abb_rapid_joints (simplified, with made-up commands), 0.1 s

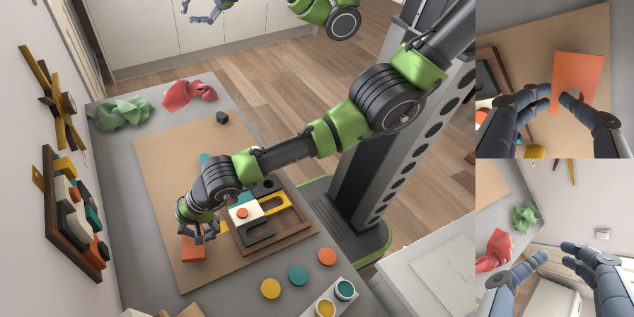R joints 25 -11 141 0 -110 0, 457 -398 1162, 78 -37 -50, 45 -22 87, 17, tips 0 -17 145, 12 16 146, -12 17 147. L joints -10 25 49 8 -36 167, 644 113 837, -3 1 -100, 95 -30 -3, 8, tips 0 13 144, 12 -12 146, -12 -13 146. Torso joints 778. Base. Camera 700 478 1542, -27 -60 -76, -91 42 -1
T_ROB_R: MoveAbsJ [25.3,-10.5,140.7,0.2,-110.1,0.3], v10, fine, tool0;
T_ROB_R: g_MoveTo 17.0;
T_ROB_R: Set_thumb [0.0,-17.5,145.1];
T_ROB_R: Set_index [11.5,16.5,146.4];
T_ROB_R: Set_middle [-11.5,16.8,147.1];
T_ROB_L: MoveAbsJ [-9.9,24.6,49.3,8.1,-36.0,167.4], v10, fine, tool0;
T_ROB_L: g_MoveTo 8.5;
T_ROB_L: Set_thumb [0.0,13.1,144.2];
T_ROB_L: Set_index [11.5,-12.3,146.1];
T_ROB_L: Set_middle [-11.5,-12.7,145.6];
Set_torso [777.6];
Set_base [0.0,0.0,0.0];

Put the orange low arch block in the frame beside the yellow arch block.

T_ROB_R: MoveAbsJ [25.3,-10.6,140.8,0.2,-110.1,0.3], v10, fine, tool0;
T_ROB_R: g_MoveTo 16.8;
T_ROB_R: Set_thumb [0.0,-17.3,145.1];
T_ROB_R: Set_index [11.5,16.4,146.4];
T_ROB_R: Set_middle [-11.5,16.9,147.0];
T_ROB_L: MoveAbsJ [-8.7,17.2,67.3,13.6,-48.1,157.8], v800, fine, tool0;
T_ROB_L: g_MoveTo 0.0;
T_ROB_L: Set_thumb [0.0,4.7,140.4];
T_ROB_L: Set_index [11.5,-5.1,143.0];
T_ROB_L: Set_middle [-11.5,-6.5,143.5];
Set_base [0.1,0.2,0.0];
